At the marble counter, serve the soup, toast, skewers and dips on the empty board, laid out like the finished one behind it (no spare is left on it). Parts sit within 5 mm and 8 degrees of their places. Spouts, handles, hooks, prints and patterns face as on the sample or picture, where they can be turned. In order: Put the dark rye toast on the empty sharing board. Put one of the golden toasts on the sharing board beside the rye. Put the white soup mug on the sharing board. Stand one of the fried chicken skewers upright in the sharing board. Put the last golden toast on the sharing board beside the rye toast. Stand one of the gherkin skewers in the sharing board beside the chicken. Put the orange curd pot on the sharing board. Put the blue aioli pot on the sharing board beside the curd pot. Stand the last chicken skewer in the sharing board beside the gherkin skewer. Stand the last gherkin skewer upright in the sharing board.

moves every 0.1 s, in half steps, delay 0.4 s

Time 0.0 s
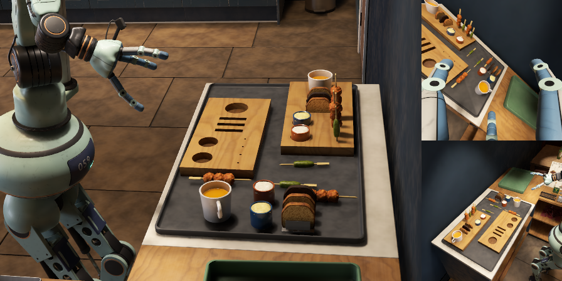C529 R457657622587550501507489401142t500418647i571541647m429541647e376575687

hold
R500506500
R497520501e500518500
R497534501e500538506
R497544501e500550504
R497548501500500500500e503548499
R503548499e503544499
R503540497e501542503
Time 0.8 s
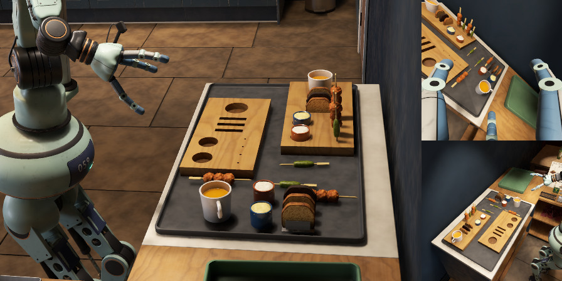C529 R457662622586550501507490401142t500418647i571541647m429541647e377578686

R500536500e501540503
R500536500e501540503
R503538499e502540501
R503540499e502540501
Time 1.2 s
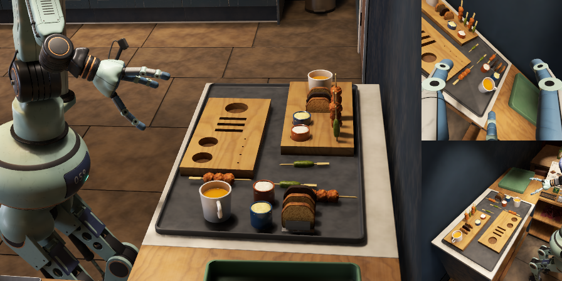C529 R457673622586550501507490401142t500418647i571541647m429541647e377589686

R500538500e501540503
R500530500e499540508
R500516500e499528508
hold
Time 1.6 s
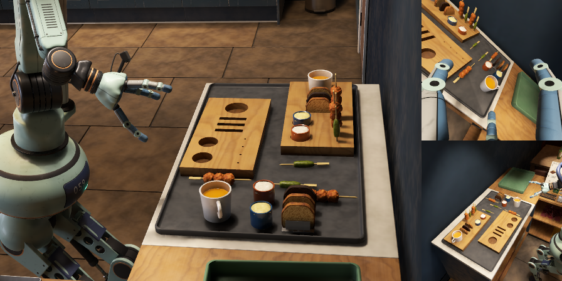C529 R457681622586550501507490401142t500418647i571541647m429541647e377597687

hold
hold
hold
hold
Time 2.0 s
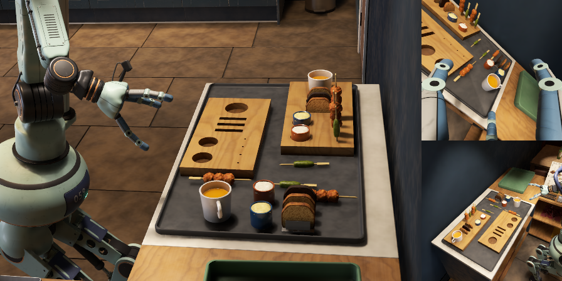C529 R457684622587550501507490401142t500418647i571541647m429541647e377603688

B504503506
B514509521
B526516539
B533521549
B532521547
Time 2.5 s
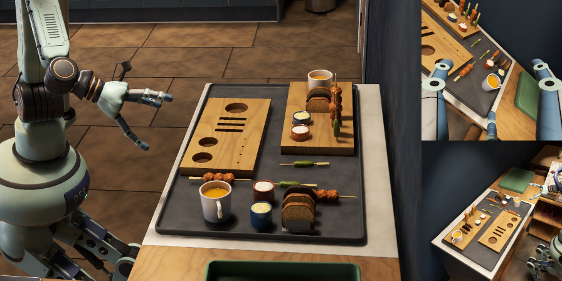C529 R458684623587550501507490401142t500418647i571541647m429541647e378603688

B523515534
B509506515
hold
hold
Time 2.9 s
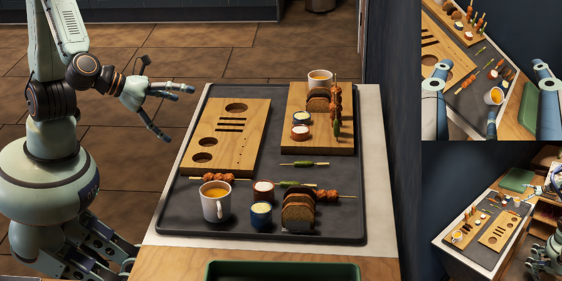C529 R477685636586550511519490402142t500418647i571541647m429541647e391603692

hold
hold
hold
hold
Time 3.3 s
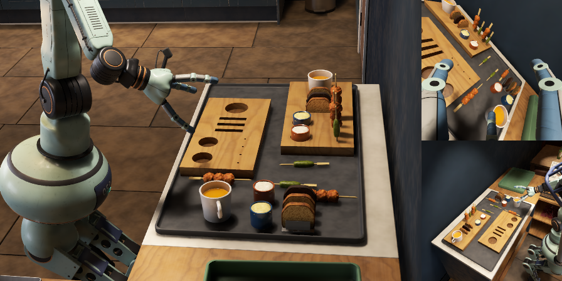C529 R482685641585550515523490403142t500418647i571541647m429541647e393603693

R518510488493494501500t500505500i495497500m505497500
R541520473483486504500t500512500i490494500m510494500
R557530460472478506500i490494500m510494500
R565534457463472507500t500510499i491495499m509495499
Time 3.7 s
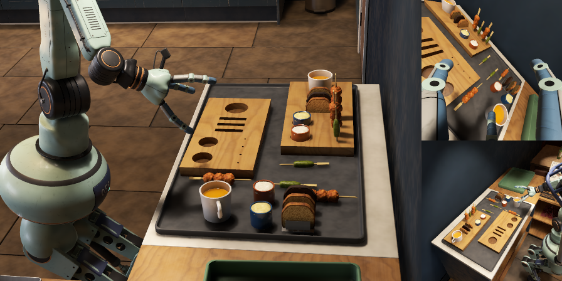C529 R482685641585550515523490403142t500418647i571541647m429541647e393603693

R565534457458468507500t500507500i491495500m509495500
R561532460456468508500t500506500i490495500m510495500
R556530462456468508500t500505500i490494500m510494500
R554528463454468507500t500506500i490494500m510494500
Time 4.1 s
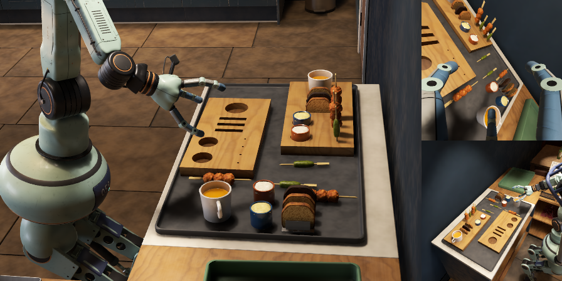C529 R492690635581556517536476410125t500429647i561535647m439535647e402604680

R553526465456468508500t500507500i490494500m510494500
R552526467456468508500t500508500i490494500m510494500
R552526467456468508500t500508500i490494500m510494500
R552528467456468508500t500509500i490494500m510494500
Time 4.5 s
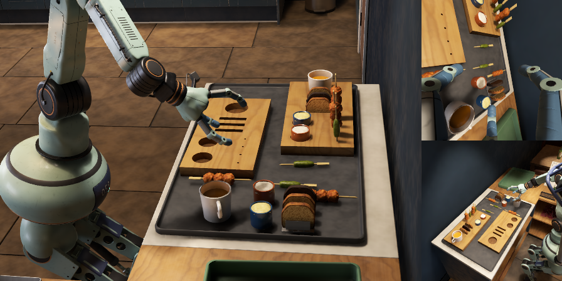C529 R505697626573566516558452434103t500437647i550529647m450529647e413607669

R553528465456468508500t500509500i489494500m511494500
R555530464457468506500t500509500i489494500m511494500
R558532463457468506500t500512500i489494500m511494500
R559536461458468509500t500512500i489494500m511494500
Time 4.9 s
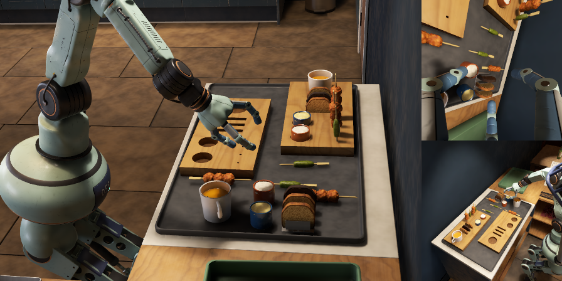C529 R518704618564576508575439475076t500448647i537521647m463521647e422612663

R561542460460470508500t500512500i495497500m505497500
R561546460463472507500t500512500i495497500m505497500
R543546472475482503500t500512500i497498500m503498500
R520542487487492501500t500502499i495497498m505497498
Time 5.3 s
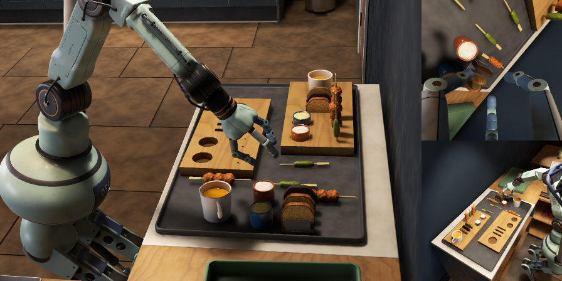C529 R531711609559581498580442515048t500461647i525514647m475514647e433620657

R506526496t500509496i485491493m515491493
Rt500503499i496498499m504498499
Rt500512497i489494495m511494495
R500500500t500517493i485491490m515491490
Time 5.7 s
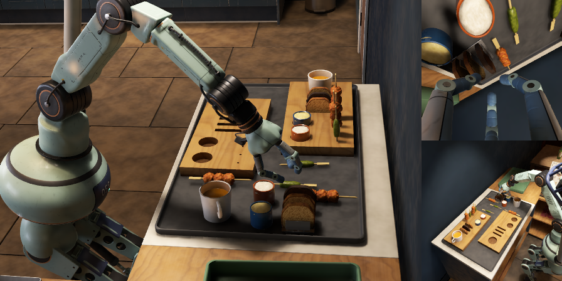C529 R540720603557582491578450537033t500473647i520512647m480512647e442628652

Rt500498501i504502502m496502502
Rt500494504i512507506m488507506
hold
hold
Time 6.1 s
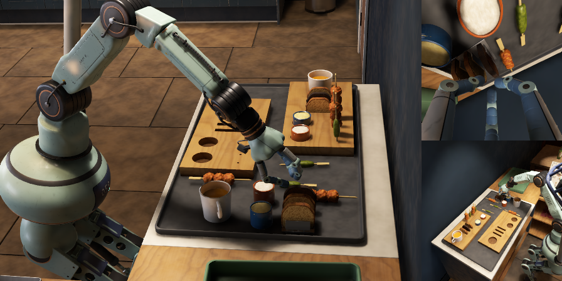C529 R541722603557582490578450538013t500481644i510506643m490506643e443629652

R501512503
R502524505
R503532503501502498500
R500536500
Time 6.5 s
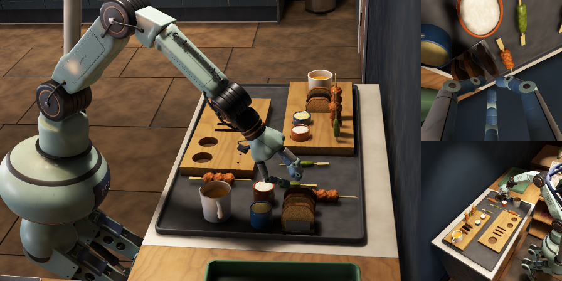C529 R541722603557582490578450538027t500478647i518511647m482511647e443629652

R498534499500500500500
R500528500
R500516500
hold
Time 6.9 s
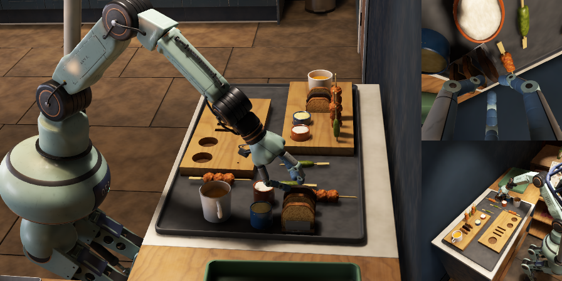C529 R541728603557581490578450537028t500478647i519511647m481511647e445631651

hold
hold
Rt500506500i495497500m505497500
hold
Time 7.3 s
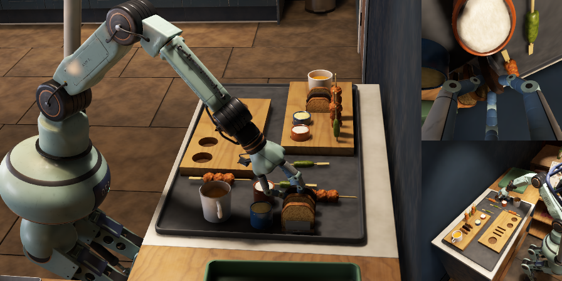C529 R541733603557581490578450537028t500478647i519511647m481511647e446633650

Rt500506500
Rt500506500i495497500m505497500
Rt500501499i499499499m506497499
hold
Rt500499499m506497499
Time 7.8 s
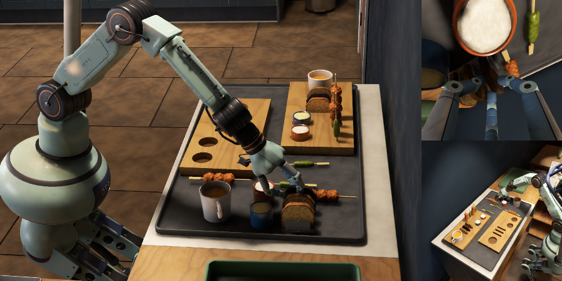C529 R541733603557581490578450537020t500483647i516509647m484509647e446633650

Rm506497499
Rm503499499
Rt500503499i494497497m505498497
Rt500506497i489495495m508496494
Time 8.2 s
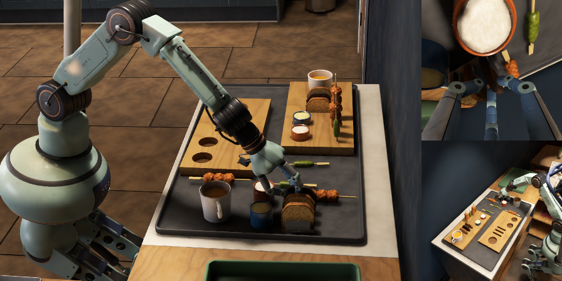C529 R541733603557581490578450537017t500484646i517509647m488507647e446633650

Ri489495495
Rm508497496
Rm507499498
Rt500503499i491495496m507500498
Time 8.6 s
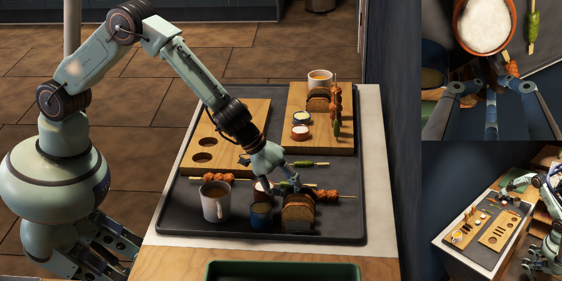C529 R541733603557581490578450537014t500485646i517509647m490505647e446633650

hold
hold
R500474500
R498450506
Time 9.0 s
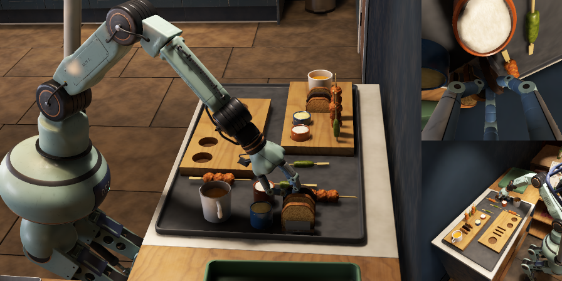C529 R541733603557581490578450537010t500487645i516508647m491502645e446633650

R487442532503500493500i491495496m507501497
R477452562505498487500
R468466584506500485500i490495496m506499497
R463480593506502490500
R461492597504504495500
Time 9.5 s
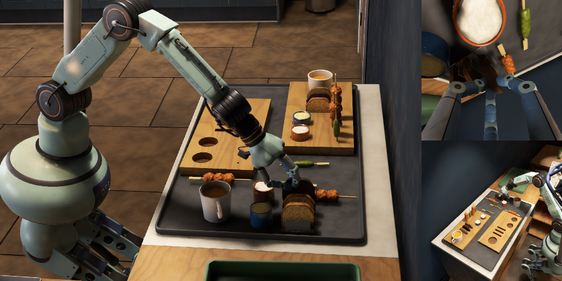C529 R540724606559580491577448537010t500487645i516508647m492502645e442628653

R461496597503506499500m506500497
R461496598501506503500
R462496599500506504500
R463498597500506504500
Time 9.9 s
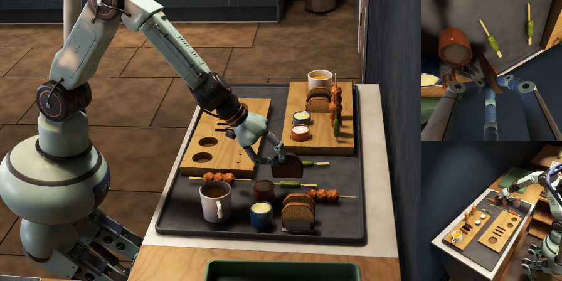C529 R532719626565575492573440533010t500487645i516508647m492501645e432617664

R461500597500504504500
R461500597499502502500i490495495
R461498597
R461498597500500500500m506501498
